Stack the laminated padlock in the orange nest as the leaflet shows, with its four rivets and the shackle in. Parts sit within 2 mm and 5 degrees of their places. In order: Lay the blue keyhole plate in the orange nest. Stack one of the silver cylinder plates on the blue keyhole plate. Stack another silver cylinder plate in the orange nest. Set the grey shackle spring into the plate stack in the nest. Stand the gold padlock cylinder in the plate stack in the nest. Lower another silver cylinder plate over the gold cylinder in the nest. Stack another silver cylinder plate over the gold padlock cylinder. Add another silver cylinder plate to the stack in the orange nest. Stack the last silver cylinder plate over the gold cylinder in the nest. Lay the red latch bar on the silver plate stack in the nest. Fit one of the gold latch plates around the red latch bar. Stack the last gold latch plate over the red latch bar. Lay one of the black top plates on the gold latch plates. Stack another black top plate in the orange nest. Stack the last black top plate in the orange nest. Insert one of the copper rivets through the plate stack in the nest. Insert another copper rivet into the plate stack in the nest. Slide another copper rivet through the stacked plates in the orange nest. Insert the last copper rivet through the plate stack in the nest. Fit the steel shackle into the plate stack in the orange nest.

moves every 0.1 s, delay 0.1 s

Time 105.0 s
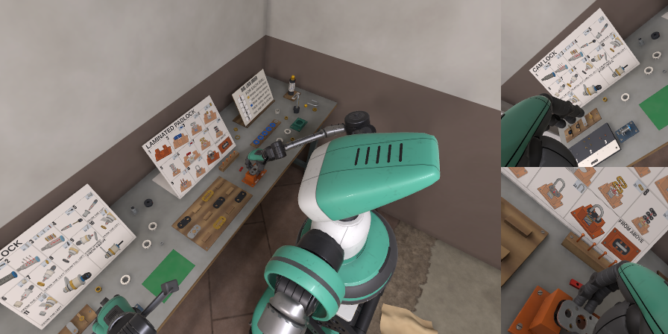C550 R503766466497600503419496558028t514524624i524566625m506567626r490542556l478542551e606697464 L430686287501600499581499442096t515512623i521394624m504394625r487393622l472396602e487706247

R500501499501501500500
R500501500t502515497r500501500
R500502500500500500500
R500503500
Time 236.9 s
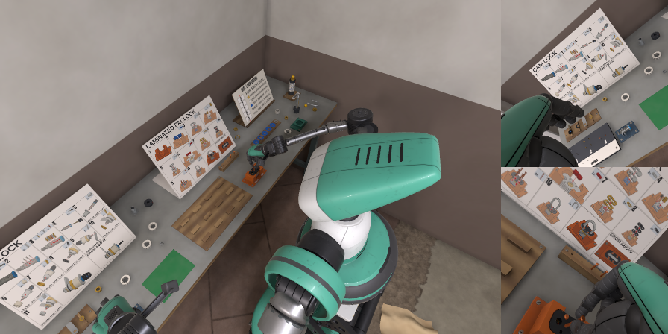C550 R504756462497600502419496558000t516538624i516554625m506544569r490541562l479540555e608694464 L430686287501600500581499442096t515512623i521394624m504394625r487393622l472396602e487706247

hold
hold
hold
R501501500502500501500
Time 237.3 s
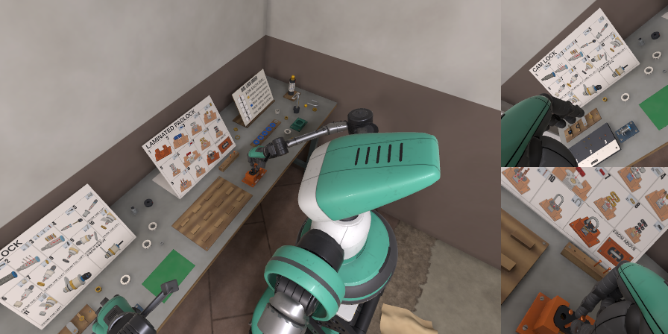C550 R504757461497600502419496558000t515538624i516554625m506544569r490541562l479540555e608694464 L430686287501600500581499442096t515512623i521394624m504394625r487393622l472396602e487706247

R501502499503500502500
R501502499504500502500
R500502500504501502500
R500502501
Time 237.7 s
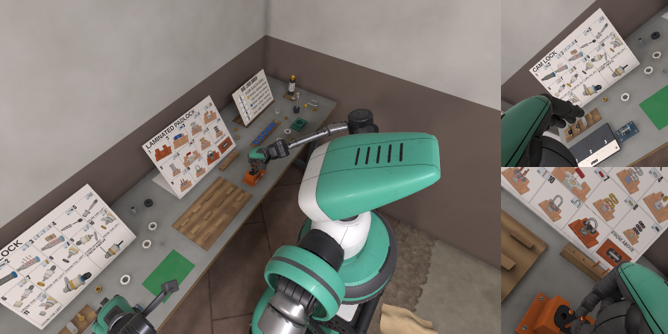C550 R504758461495600506419492558000t515538624i516554625m506544569r490541562l479540555e608694464 L430686287501600500581499442096t515512623i521394624m504394625r487393622l472396602e487706247

R500502501501500500500
R500502501
R500503500
R500503500
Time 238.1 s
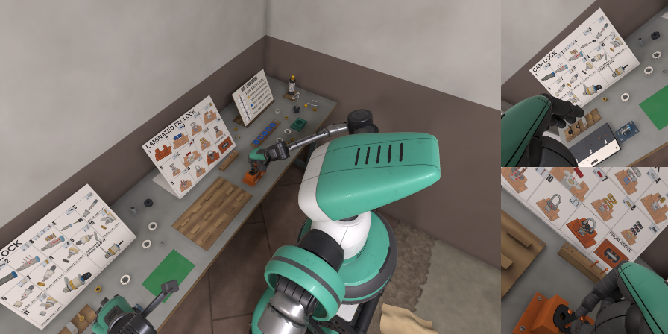C550 R504759462494600508419491558000t515538624i516554625m506544569r490541562l479540555e608695464 L430686287501600500581499442096t515512623i521394624m504394625r487393622l472396602e487706247

R500503500
hold
hold
hold
